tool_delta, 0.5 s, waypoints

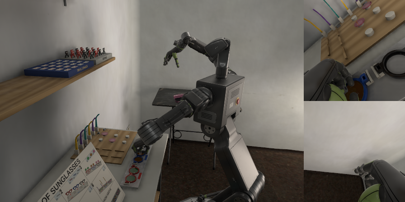R 146 329 1678, 0 100 0, -77 0 64, 96, tips 15 -12 123, 21 106 124, 4 106 125, -13 107 122, -28 104 102. L -57 772 1192, -2 100 1, 98 2 -18, 4, tips 17 -34 102, 18 -63 104, 6 -43 72, -10 -40 64, -22 -39 58. Base. Camera 782, 0 34 94, 100 -1 0

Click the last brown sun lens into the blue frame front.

R503503501500500500500 L501497478498499500516t500516506i498488505m500500502r500500501l501500501
